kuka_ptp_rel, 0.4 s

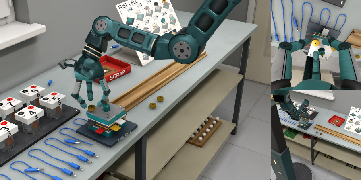R joints -12 24 76 36 -83 115, 517 156 120, 0 -2 -100, -20 -98 2, 40, tips 0 -28 152, 24 14 152, -24 14 152. Torso joints 805. Base. Camera -245 933 744, 53 -70 -48, -80 -60 0

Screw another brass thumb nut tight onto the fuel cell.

PTP_REL {A1 -0.65, A2 11.41, A3 -20.18, A4 -1.03, A5 -21.68, A6 -43.36}
GRIP(39.8)
